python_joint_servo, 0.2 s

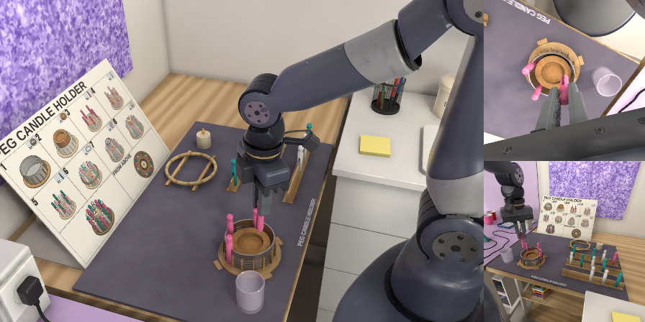R joints -24 13 109 0 57 135, 357 130 968, 1 0 -100, -93 36 -1, 13. Torso joints 480. Base. Camera -78 623 1567, 56 -57 -60, -72 -70 -1
arm.servo_j([-0.416, 0.229, 1.905, -0.007, 0.997, 2.362])
arm.gripper.move(0.013)
torso.move(0.480)
base.move(0.000, 0.000, 0.000)

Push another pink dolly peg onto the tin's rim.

arm.servo_j([-0.478, 0.276, 1.940, 0.001, 0.920, 2.503])
arm.gripper.move(0.010)
